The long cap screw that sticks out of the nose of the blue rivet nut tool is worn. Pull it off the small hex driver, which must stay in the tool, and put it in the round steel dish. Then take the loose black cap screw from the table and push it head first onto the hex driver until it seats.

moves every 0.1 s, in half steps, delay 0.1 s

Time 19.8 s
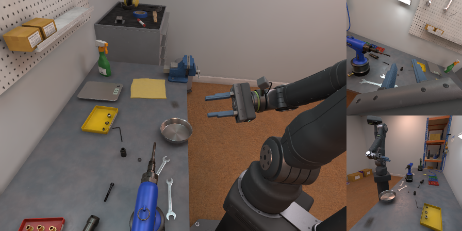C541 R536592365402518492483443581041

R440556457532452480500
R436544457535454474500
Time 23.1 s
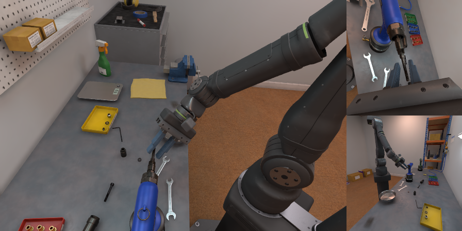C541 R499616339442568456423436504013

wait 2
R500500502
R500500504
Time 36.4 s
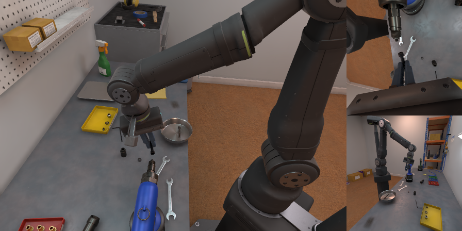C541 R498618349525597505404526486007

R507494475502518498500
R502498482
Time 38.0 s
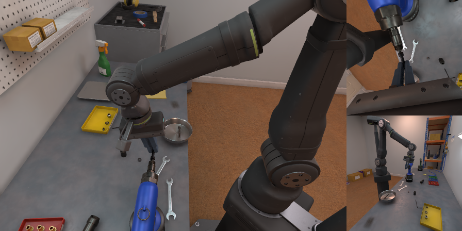C541 R499616343527596503404527503007

hold
R500500496
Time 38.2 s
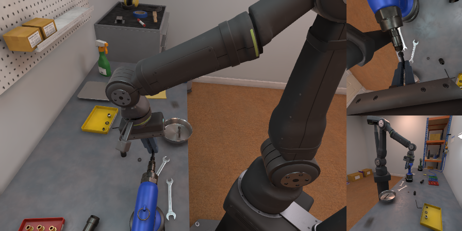C541 R499616342527596503404527503007

R500500496
R500500496
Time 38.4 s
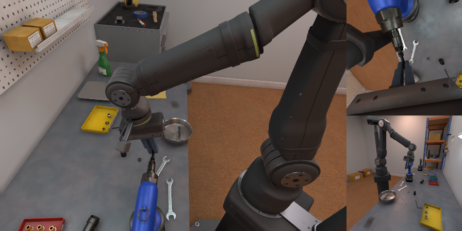C541 R499616342527596503404527503007

R500500496
R500500496
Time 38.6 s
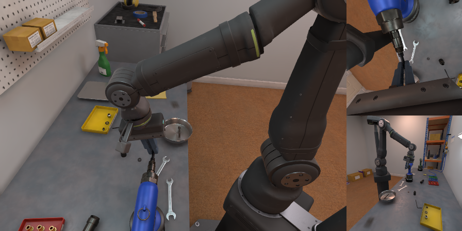C541 R499616342527596503404527503007

hold
R500500498
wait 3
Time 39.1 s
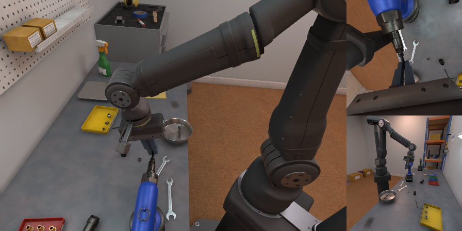C541 R499616341527596503404527503007

R500500498498500500534
hold
R500500498500500500500
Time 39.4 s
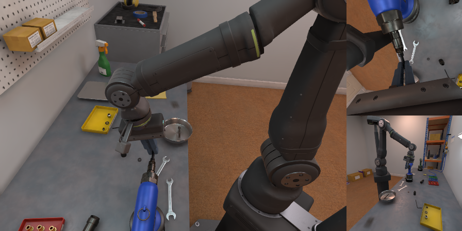C541 R499616341527596503404527503007

hold
hold
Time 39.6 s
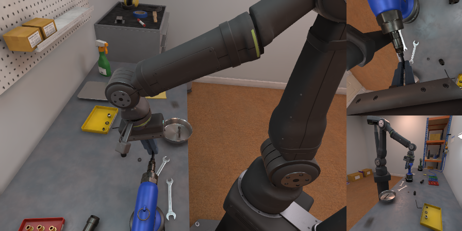C541 R499616341527596503404527503013

hold
hold
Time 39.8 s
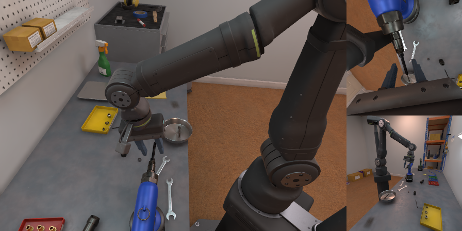C541 R499616341527596503404527503041

hold
R500496500
R498490502
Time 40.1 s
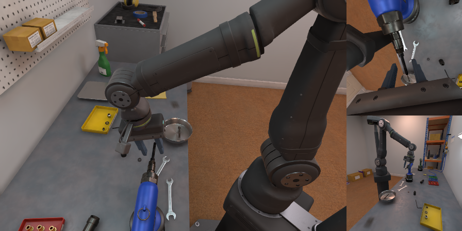C541 R499616341527596503404527503041

R491474507
R486456515
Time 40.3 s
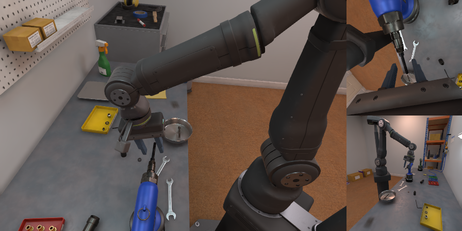C541 R499614341527596503404527503041

R483440526
R482430538
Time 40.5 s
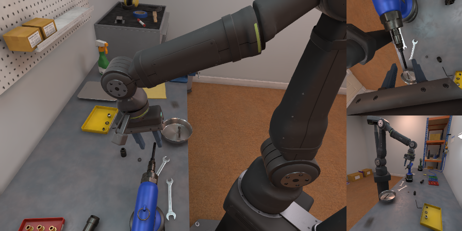C541 R497609343527596503404527503041

R486438537
R491454529
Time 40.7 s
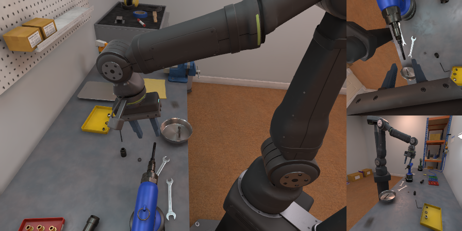C541 R495601348527596503404527503041

R494476515
R497492508
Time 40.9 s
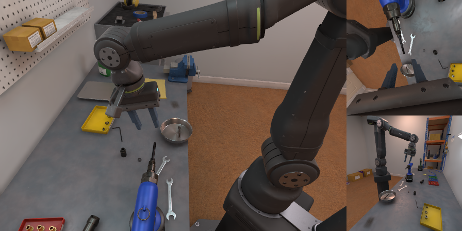C541 R495597350527596503404527503041

hold
R500500500
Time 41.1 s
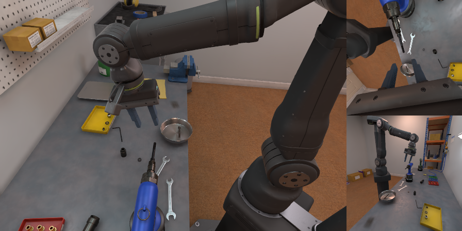C541 R494597351527596503404527503041

hold
hold
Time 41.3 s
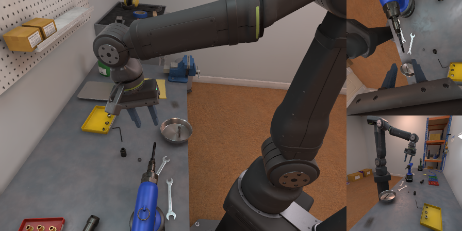C541 R494597351527596503404527503041

hold
hold
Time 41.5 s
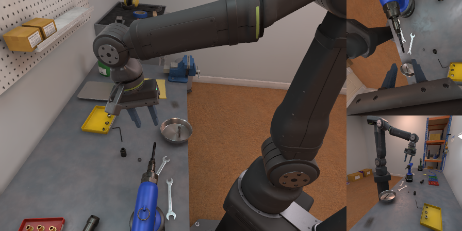C541 R494597351527596503404527503041

hold
hold
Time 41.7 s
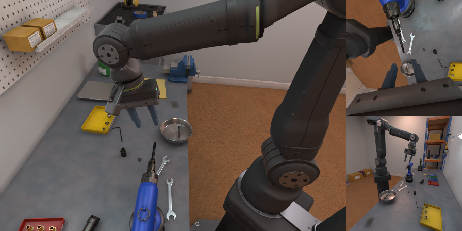C541 R494597351527596503404527503041

hold
hold
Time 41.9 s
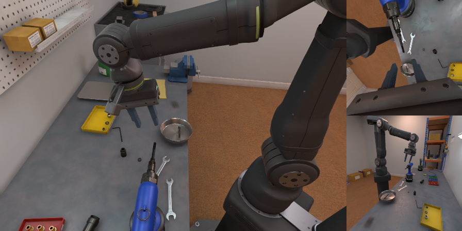C541 R494597351527596503404527503041

done
